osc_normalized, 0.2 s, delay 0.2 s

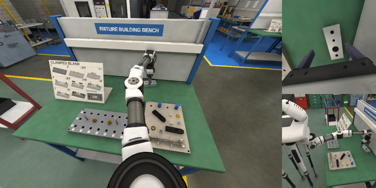R 947 41 54, 0 0 -100, 97 23 0, 100. Base. Head 8 44. Camera 251 11 550, 71 10 -70, 14 -99 0

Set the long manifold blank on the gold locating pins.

[0.021, -0.012, -0.104, 0.000, 0.000, 0.000, -0.84, 0.000, 0.000, 0.000, 0.000, 0.000]
